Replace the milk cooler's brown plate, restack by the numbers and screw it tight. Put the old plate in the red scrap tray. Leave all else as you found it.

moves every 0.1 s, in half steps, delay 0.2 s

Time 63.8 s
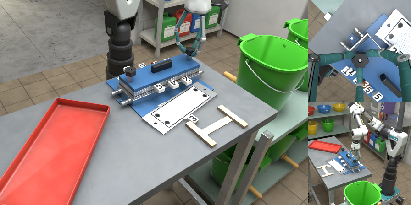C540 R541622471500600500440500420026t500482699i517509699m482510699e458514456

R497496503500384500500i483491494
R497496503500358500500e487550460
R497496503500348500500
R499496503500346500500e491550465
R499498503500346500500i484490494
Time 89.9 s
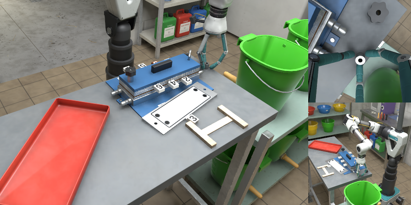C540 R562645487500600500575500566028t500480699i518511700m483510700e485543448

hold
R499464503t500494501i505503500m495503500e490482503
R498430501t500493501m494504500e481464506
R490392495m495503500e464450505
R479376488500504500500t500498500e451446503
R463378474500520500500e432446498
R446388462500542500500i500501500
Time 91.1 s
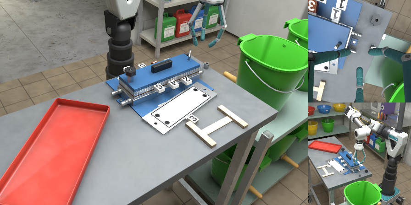C540 R551615478501600500593499536043t500472700i524514700m476514700e465528448

R391482419501626502500e373496496
R388484418501626502500e372504498
R388486418501626502500e372526492
R388486416499626503500e374550487
R388486416499626503500e377574482
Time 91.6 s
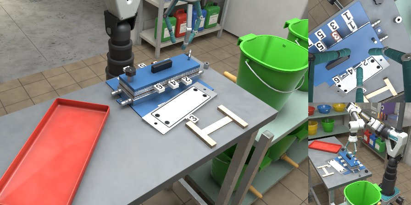C540 R529610462500600501587500450043t500472700i524514700m476514700e439524447

R388486416499626503500e380586485
R388486418498626501500e386590492
R389492421499624503500e396582501
R400502427499618503500e409578505
R427524447499584503500e435574501
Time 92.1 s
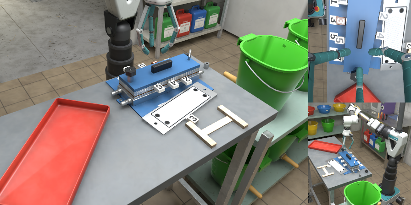C540 R506608444501600501515501401043t500472700i524514700m476514700e414537445

R457542469
R482538491499518503500
hold
hold
R501500504
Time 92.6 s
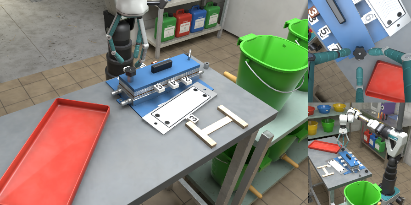C540 R491613433500600501462501408043t500472700i524514700m476514700e401550445

hold
hold
R499516504
R499536504t500503500i498498500m503498500
R499548504t500509500i493495500m508495500
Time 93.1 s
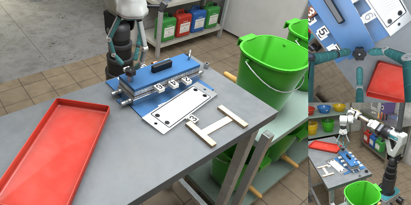C540 R491614433500600500461500408043t500472700i524514700m476514700e402551445

R501546502t500513500i490494500m511494500
R501532504t500507500i494497500m506497500
Rt500507497i491495497m511494496
Rt500517492i478487490m525485488
Rt500528487i464479481m538477479
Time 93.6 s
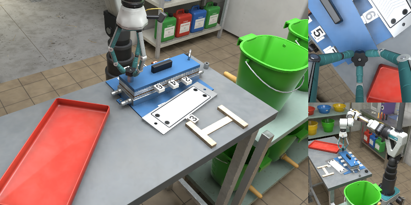C540 R491622434499600500461500408028t500481700i517510700m481511701e401554445

Rt500531487i461478479m541476478
hold
R499498503499474498500
R499498503499428498500e494508502
R499498503500386500500t500527490i466480483m537478481
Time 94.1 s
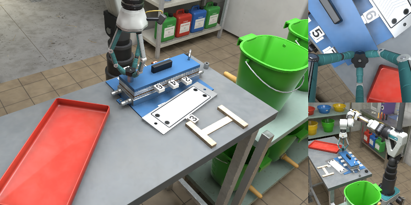C540 R491622434499600500462500408024t500483698i516509698m483510699e401554445

R499498503500360500500t500528489i465479482m539478480
R499498503500352500500t500530488i463477480m541477478e496506501
R498498501500348500500t500527490i467480483m538480482
R498498501500348500500t500530488i463478480m541478479
R500498500500346500500i462478480
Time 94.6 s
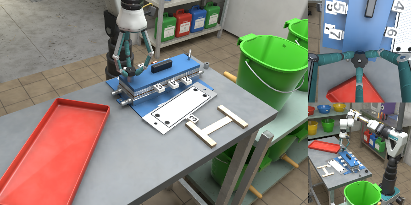C540 R491622434500600500542500409024t500482698i516509698m483509699e401555445

R500498500500348500500m540477479e496510499
R500498500500348500500
R502498499500348500500
R502498499500346500500e497508499
R502498499500346500500
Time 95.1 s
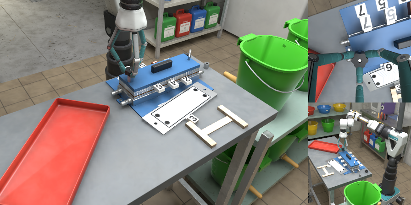C540 R491622434500600500600500494024t500482698i516509698m483510699e400557444

R502498499500346500500
R502498499500348500500e496502501
R504498501500348500500
R504498501500348500500
R504498501500348500500
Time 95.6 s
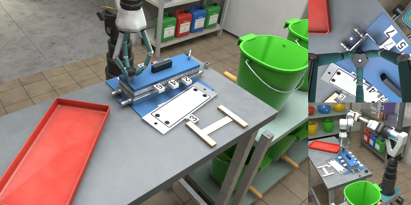C540 R491622433500600501552500585024t500483698i516509699m483510699e400558444

R505498503499348498500e500504500
R503498503499348498500
R503498503499346498500i461478479m540475478
R503498503499346498500
R504498505498372501500t500515495i479488491m522487491
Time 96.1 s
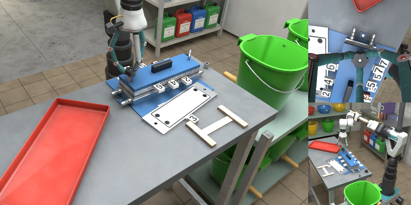C540 R491622433500600501450499587024t500483698i516509698m483510699e401558444

R504498505498420501500t500499500i500499500m501500500
R503498503500468500500i501500500m500501500
R501498504500500500500t500498500i501500500m499501500e497496503
R501498502499536498500t500498500i501500500m499501500
R501498502500582500500t500497500i502500500m498501500
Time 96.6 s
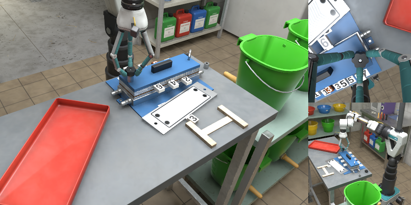C540 R492622433500600500407499538028t500481698i518511699m481511699e401559443

R499498503500620500500t500493501i506503500m494503500
R499498503500644500500i507504500e492502502
R499498503500652500500t500495501i505503500
R499496503500654500500t500497501m499500500
R499498504500654500500e495496504
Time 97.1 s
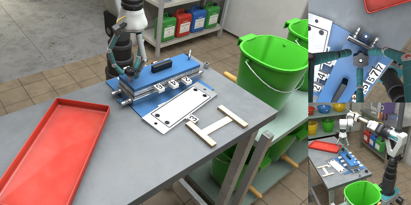C540 R492622433500600500451500587043t500474699i525514699m476515699e401559444

R499498503500654500500i499500500
R499498504500654500500
R499496504500654500500
R499496504500656500500e497496503
R499498504501656502500
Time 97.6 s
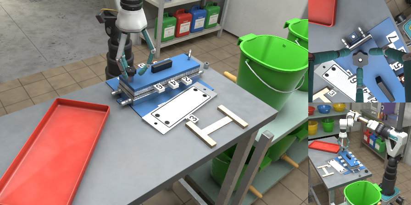C540 R491622433500600500555500584045t500472700i525515699m475515699e400558444

R499498504500656500500
R499498504500654500500e499496503
R499496504500654500500
R501496504500654500500
R501498504500654500500
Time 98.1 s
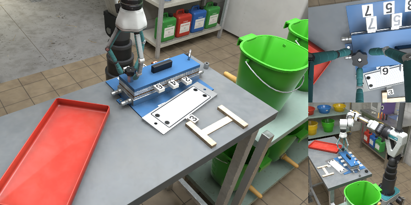C540 R491622433500600500599500489045t500472700i525515699m475515699e400557444

R501498504500654500500e497494503
R501498504500656500500
R501496504500656500500
R501498504500656500500
R501498502500654500500e499496503
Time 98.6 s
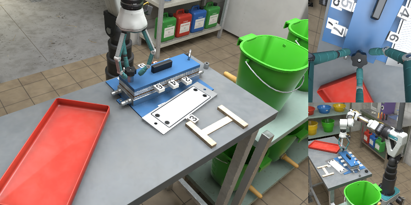C540 R491622434500600500536500407045t500472700i525515699m475515699e401555445

R501498502500654500500t500506500i496497500m505497500
R501496504500654500500t500511500i491495500m509494500
R501496504500628500500t500512500i490494500m510494500
R501496502498582501500t500505500i491495500m509495500
Rt500505498i494497498m507496497
